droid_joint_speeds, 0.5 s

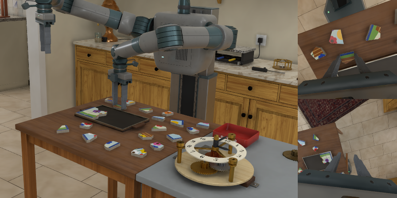R joints 117 53 -102 88 -74 100 62, 618 -401 283, 0 0 -100, -46 -89 0, 53. L joints 96 -6 -107 108 -90 71 -83, 402 -142 20, 0 0 -100, 27 96 0, 56. Torso joints 656. Base. Camera 1874 923 607, -82 -50 -29, -53 85 4

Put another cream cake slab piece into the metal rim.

[0.00, 0.00, 0.00, 0.00, 0.00, 0.00, 0.00, 0.58, 0.07, 0.02, 0.07, 0.01, 0.09, 0.05, 0.03, 0.60, 0.000, 0.000, 0.000, 0.000]
